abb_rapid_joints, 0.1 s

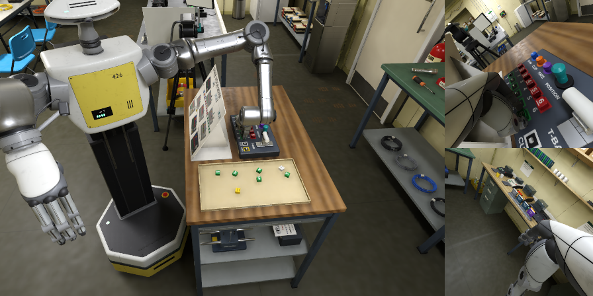R joints 79 66 -37 102 -107 98 -133, 606 -221 423, 0 0 -100, 100 0 0, 104, tips 9 -10 133, 25 112 135, 7 113 135, -11 113 131. L joints 63 95 -100 112 -91 89 4, 296 510 58, -3 2 -100, 90 -44 -3, 6, tips 16 -34 134, 17 -63 136, 7 -49 67, -12 -47 60. Torso joints 787. Base. Camera 1033 -152 899, -59 43 -69, 57 82 3
T_ROB_R: MoveAbsJ [79.2,65.7,-36.9,101.5,-106.8,98.3,-132.8], vmax, fine, tool0;
T_ROB_R: g_MoveTo 103.7;
T_ROB_R: Set_thumb [8.8,-10.0,133.1];
T_ROB_R: Set_index [24.9,112.2,134.9];
T_ROB_R: Set_middle [6.5,112.7,135.3];
T_ROB_R: Set_ring [-11.4,113.1,131.3];
T_ROB_L: MoveAbsJ [63.4,94.6,-99.6,112.4,-91.1,88.6,4.5], vmax, fine, tool0;
T_ROB_L: g_MoveTo 5.7;
T_ROB_L: Set_thumb [15.9,-34.1,134.0];
T_ROB_L: Set_index [16.9,-63.3,135.8];
T_ROB_L: Set_middle [6.8,-48.7,67.5];
T_ROB_L: Set_ring [-11.5,-46.8,60.3];
Set_torso [787.0];
Set_base [0.0,0.0,0.0];

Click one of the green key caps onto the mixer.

T_ROB_R: MoveAbsJ [79.2,65.8,-36.9,101.6,-106.8,98.3,-132.8], vmax, fine, tool0;
T_ROB_L: MoveAbsJ [63.3,94.5,-99.5,112.3,-91.1,88.6,4.6], vmax, fine, tool0;
T_ROB_L: g_MoveTo 0.0;
T_ROB_L: Set_thumb [17.9,-53.1,127.5];
T_ROB_L: Set_index [20.9,-43.8,127.8];
T_ROB_L: Set_middle [6.8,-48.7,67.3];
T_ROB_L: Set_ring [-11.5,-46.9,60.3];
Set_base [0.0,0.1,0.0];
